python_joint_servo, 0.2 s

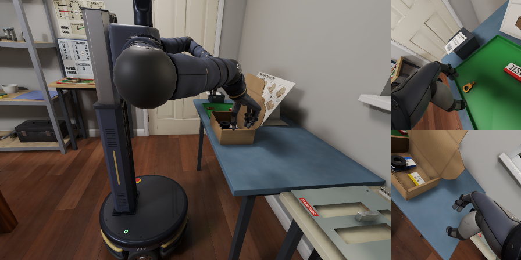R joints 83 86 -88 138 64 -56 39, 411 -270 915, 0 0 -100, 94 34 0, 46, tips 15 16 124, 23 78 125, 7 78 125, -10 40 66, -21 39 60. L joints 102 55 -121 117 68 -100 150, 451 348 857, 0 0 -100, -5 -100 0, 60, tips 15 -9 124, 24 -84 125, 6 -84 125, -10 -41 66, -21 -39 60. Torso joints 632. Base. Camera 148 -846 1182, 14 89 -44, 99 -13 6
right.servo_j([1.442, 1.500, -1.531, 2.407, 1.112, -0.985, 0.689])
right.gripper.move(0.046)
right.move_thumb(0.015, 0.016, 0.124)
right.move_index(0.023, 0.078, 0.125)
right.move_middle(0.007, 0.078, 0.125)
right.move_ring(-0.010, 0.040, 0.066)
right.move_little(-0.021, 0.039, 0.060)
left.servo_j([1.788, 0.957, -2.108, 2.037, 1.189, -1.754, 2.613])
left.gripper.move(0.060)
left.move_thumb(0.015, -0.009, 0.124)
left.move_index(0.024, -0.084, 0.125)
left.move_middle(0.006, -0.084, 0.125)
left.move_ring(-0.010, -0.041, 0.066)
left.move_little(-0.021, -0.039, 0.060)
torso.move(0.632)
base.move(0.000, 0.000, 0.000)

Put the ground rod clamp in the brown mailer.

right.servo_j([1.441, 1.501, -1.533, 2.405, 1.112, -0.983, 0.687])
left.servo_j([1.802, 1.026, -2.124, 2.003, 1.169, -1.744, 2.564])
left.gripper.move(0.061)
left.move_index(0.024, -0.085, 0.125)
left.move_middle(0.006, -0.085, 0.125)
left.move_little(-0.021, -0.039, 0.059)
